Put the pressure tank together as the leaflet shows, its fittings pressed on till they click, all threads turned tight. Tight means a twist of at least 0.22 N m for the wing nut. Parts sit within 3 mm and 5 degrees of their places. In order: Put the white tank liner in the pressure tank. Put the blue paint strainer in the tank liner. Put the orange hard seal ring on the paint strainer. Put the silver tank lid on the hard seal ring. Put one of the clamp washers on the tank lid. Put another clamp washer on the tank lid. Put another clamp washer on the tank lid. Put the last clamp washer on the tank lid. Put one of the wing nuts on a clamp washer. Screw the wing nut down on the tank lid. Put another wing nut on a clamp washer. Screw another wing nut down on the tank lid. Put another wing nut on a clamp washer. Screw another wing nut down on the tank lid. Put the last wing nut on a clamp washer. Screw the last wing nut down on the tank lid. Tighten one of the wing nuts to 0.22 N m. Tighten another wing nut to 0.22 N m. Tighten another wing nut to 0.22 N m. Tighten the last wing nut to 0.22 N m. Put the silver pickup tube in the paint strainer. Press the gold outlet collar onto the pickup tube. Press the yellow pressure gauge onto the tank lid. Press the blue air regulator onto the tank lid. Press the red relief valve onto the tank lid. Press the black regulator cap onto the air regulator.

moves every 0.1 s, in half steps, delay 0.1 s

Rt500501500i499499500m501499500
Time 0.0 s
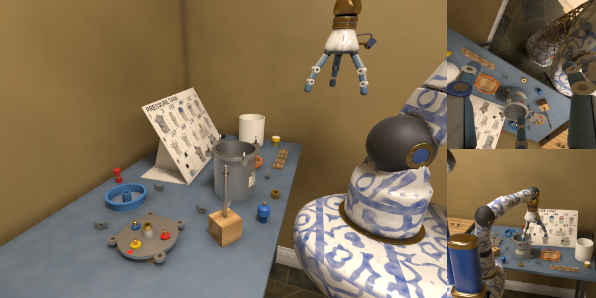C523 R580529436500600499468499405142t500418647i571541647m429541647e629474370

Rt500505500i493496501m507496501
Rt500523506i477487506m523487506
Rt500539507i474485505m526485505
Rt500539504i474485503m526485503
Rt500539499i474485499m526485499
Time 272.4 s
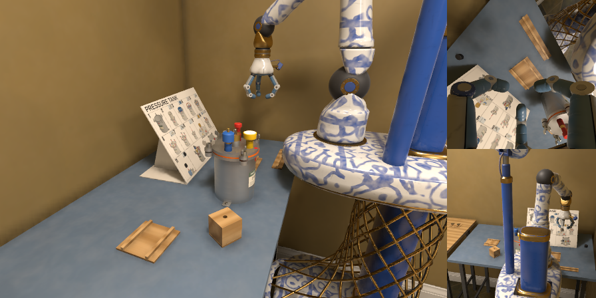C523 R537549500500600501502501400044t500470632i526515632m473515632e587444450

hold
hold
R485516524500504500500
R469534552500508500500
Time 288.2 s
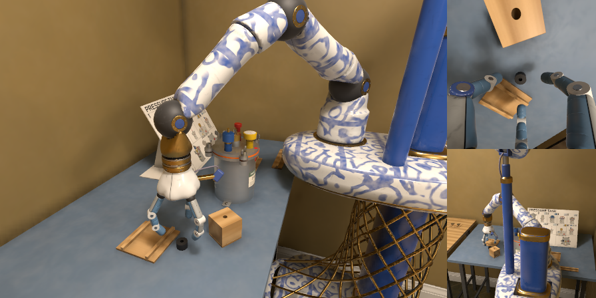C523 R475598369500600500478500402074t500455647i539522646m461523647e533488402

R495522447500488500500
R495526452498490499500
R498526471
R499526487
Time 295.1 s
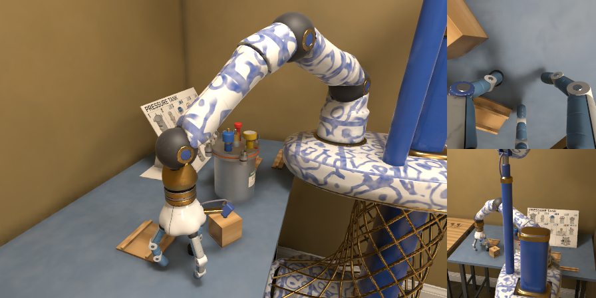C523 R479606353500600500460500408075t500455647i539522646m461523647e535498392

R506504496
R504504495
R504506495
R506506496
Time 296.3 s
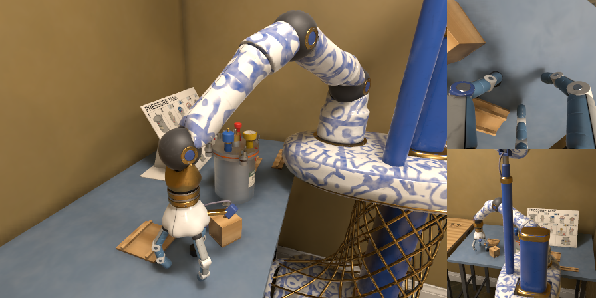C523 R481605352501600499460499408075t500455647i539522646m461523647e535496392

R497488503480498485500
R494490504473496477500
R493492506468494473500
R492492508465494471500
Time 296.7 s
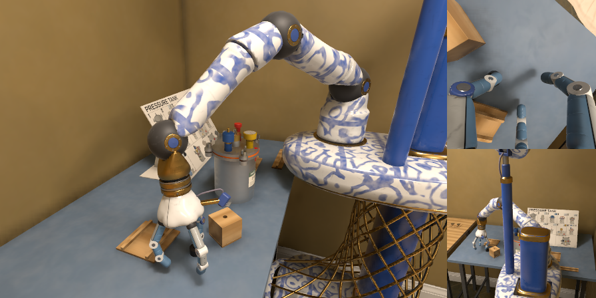C523 R481604352513598485461491408075t500455647i539523646m461523647e530497399

R490492507463496471500
R490492507462496472500
R490492509464496473500
R492494508467496477500
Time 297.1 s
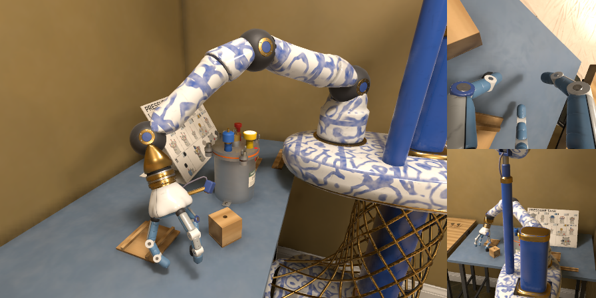C523 R480602353533586462461476411075t500455647i539523646m461522647e519504412

R495496507475498482500
R496498505483498488500
hold
R499500502497500497500
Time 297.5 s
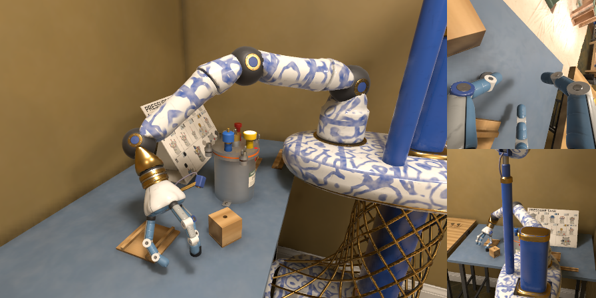C523 R479601354544575450460467415075t500455647i539523646m461522647e514514420

hold
hold
hold
R504504500
R508510501
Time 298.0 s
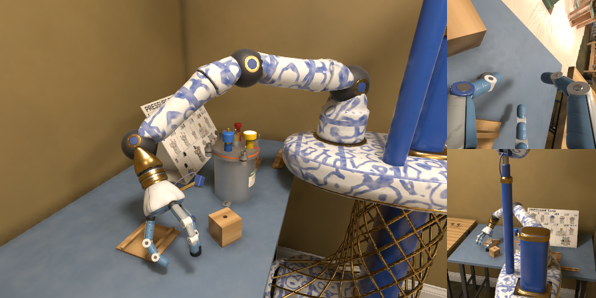C523 R479601354544574450459467415075t500455647i539523646m461522647e514515420

R506510501
R502506501
R500504500
R500504500
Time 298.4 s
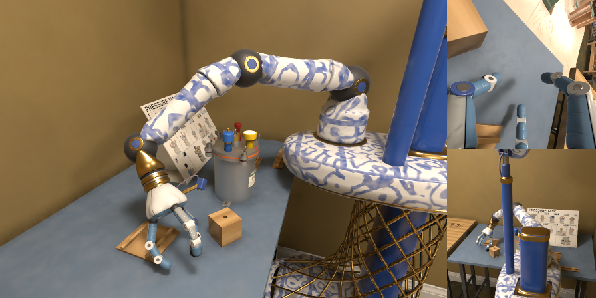C523 R480603354544574450459467415075t500455647i539523646m461522647e514515420

hold
hold
Rt500499500
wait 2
R501502498501500503500
R503502497506500507500t500498500
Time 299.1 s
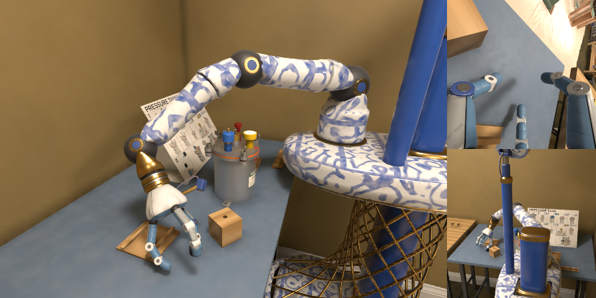C523 R480604354544574450459467415074t500455647i539523646m461522647e514515420

R507502494512500512500
R508502491519500517500
R509502489522500519500t500501500e527454457
R510502487526500520500t500501500
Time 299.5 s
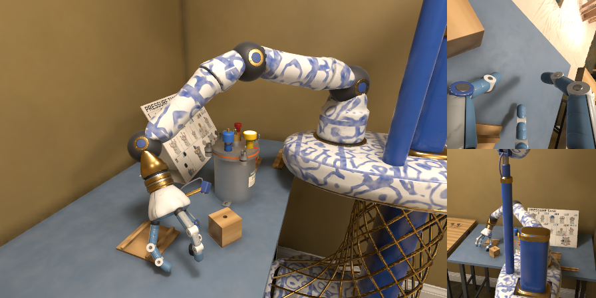C523 R481604353536583458462472412075t500454647i539523646m461522647e518507414

R510504487525500522500
R509506489525500522500
R508506491525500522500
R509506489527500523500
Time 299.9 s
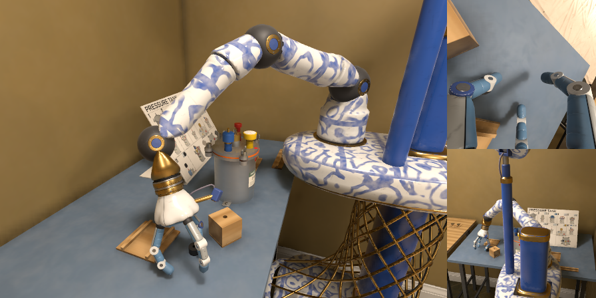C523 R483606351523594474466483408075t500454647i539523646m461522647e525500404

R508508491527500523500
R508510491525500522500
R508508492524500519500
R508508492522500519500
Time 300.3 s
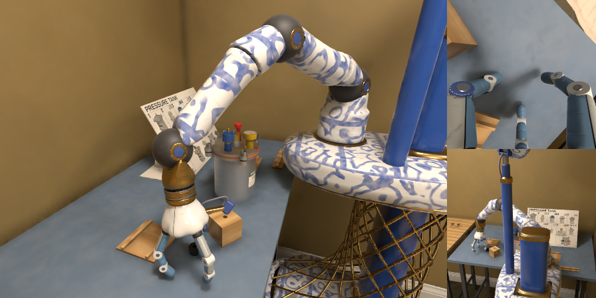C523 R484607349507599492467494406075t500454647i539523646m461522647e534498393

R502504495514500513500
R501502498
hold
hold
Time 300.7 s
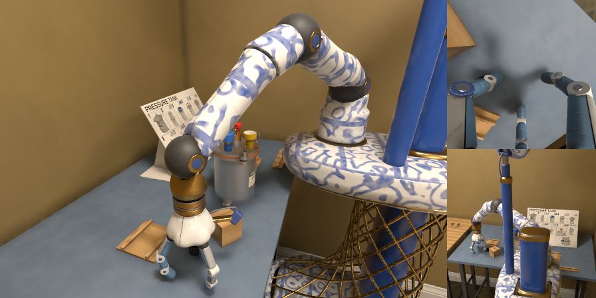C523 R484608348500600500468500405075t500454647i539523646m461522647e537498389

R501482503500494500500t500503498i498499499m503499498
R499468508498488499500t500508493i493496492m508496491
R499468517496478498500t500511489i488493486m510494487
R499476523495466498500t500512488i489494488m510494488
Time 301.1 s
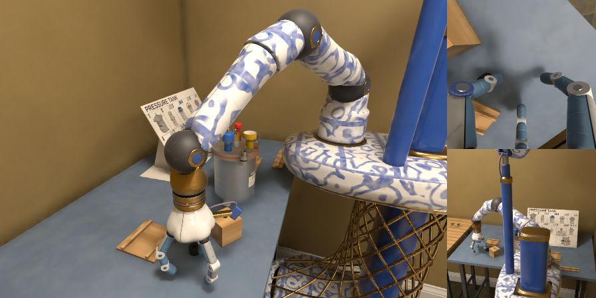C523 R484604350500600499473499404063t500460642i534520642m466520642e537494392

R496484533493450497500t500509494i499500500m501500500
R495492541490438498500t500504500i495497501m506497500
R495496546487436499500t500494505i499500498m501499498
R496498544487438499500t500496500
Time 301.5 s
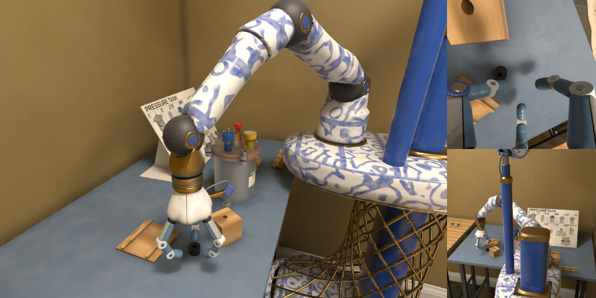C523 R483602357503600494512493401045t500470636i527516637m473516636e532489403

R495498537489446500500t500501496i500500497m500500497
R496498529491458500500t500506495i499499499m501499499
R497498521496472500500m502499500
R499498513497482501500t500504498i492495496m508495496
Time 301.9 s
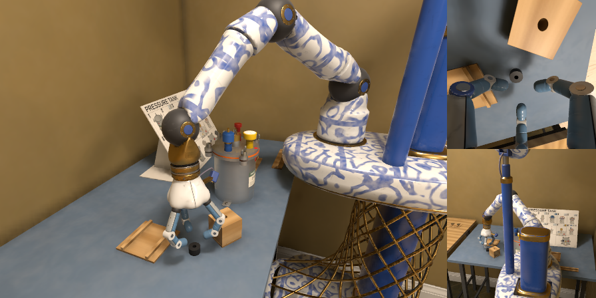C523 R482601364507599489546487412043t500470633i526515633m474515632e528487411

R500500504t500511494i482490489m518490489
Rt500500501i500500501m499501501
hold
Rt500494503m490506506
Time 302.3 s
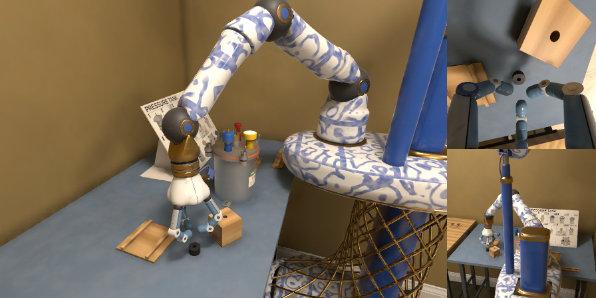C523 R482601365507599488551486415026t500476631i517510629m483510629e527487412

Ri505503502
hold
hold
R501508507509526500500t500497500i503502500m497502500
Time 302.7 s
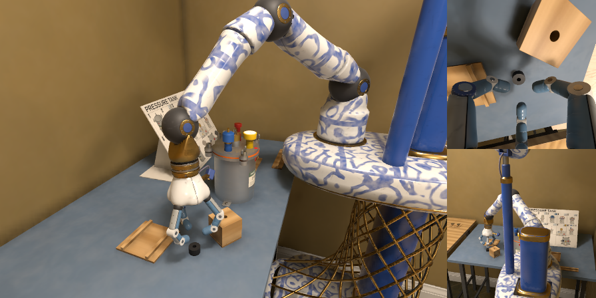C523 R482601365507599488551486415040t500472632i524514633m476514632e527487412

R501518513515554500500e521500457
R501524513518566504500t500498500e527502448
R501528513517562505500
R502536510511542505500
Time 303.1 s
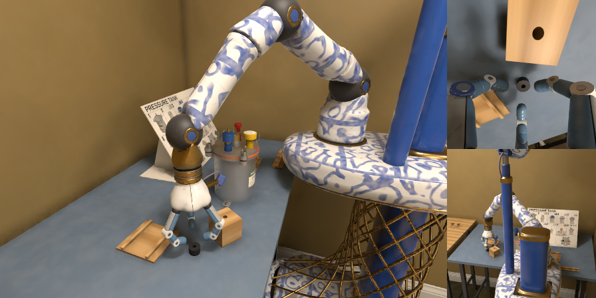C523 R482606368502600498511497401046t500469632i527516633m473516633e532488403

R500542504505520502500
R501536503
R500522500
hold
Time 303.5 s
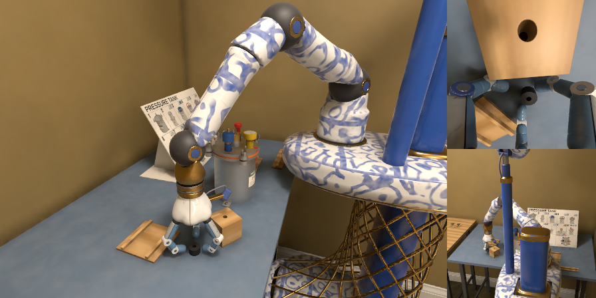C523 R482613369501600500502500400046t500469632i527516633m473516633e531493400

R500502500
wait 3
Rt500504500i495497500m505497500
Rt500510500i490494500m510494500
Rt500510500
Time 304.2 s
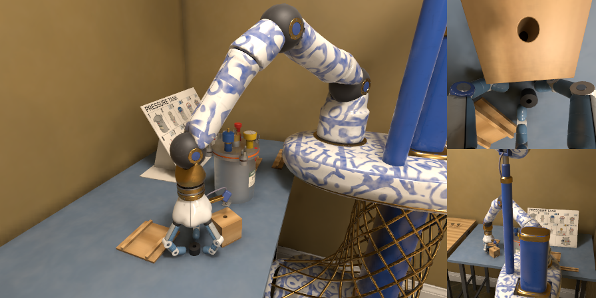C523 R482614369501600500502500400041t500471632i525515633m475515633e531493400

Rt500504500i495497500m504497500
Rt500502500i500500499m500500499
Rt500502500m500501499
hold
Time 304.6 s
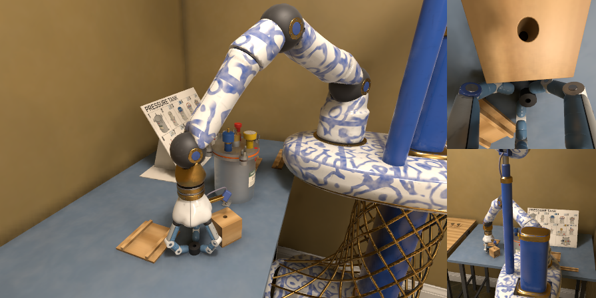C523 R482614369501600500502500400029t500478632i520511633m480511633e531493400

Rt500499500i497499499m503499499
Rt500500498i494497497m506497497
Rt500502498i491495496m508495496
Rt500503498m509496496
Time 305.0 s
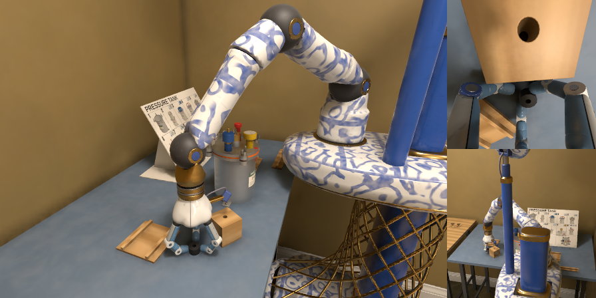C523 R482614369501600500502500400028t500479632i520510632m480510632e531493400

hold
Rm509498496
hold
hold
